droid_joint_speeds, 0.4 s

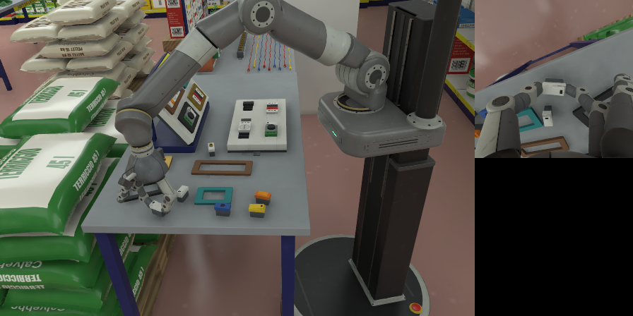R joints -11 51 -3 78 -12 62 30, 697 116 49, -3 2 -100, 76 -64 -4, 39, tips 0 -32 175, 30 114 166, 0 30 178, -30 115 165. Torso joints 821. Base. Camera 567 1040 773, -10 -83 -55, -98 16 -7

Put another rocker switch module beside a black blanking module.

[0.19, -0.49, 0.07, 0.56, -0.02, -0.14, -0.17, 0.84, 0.000, 0.000, 0.000, 0.000, -0.019, 0.013, 0.000, 0.000, 0.000, 0.000, -0.011, 0.005, 0.000, 0.000, 0.000, 0.000]
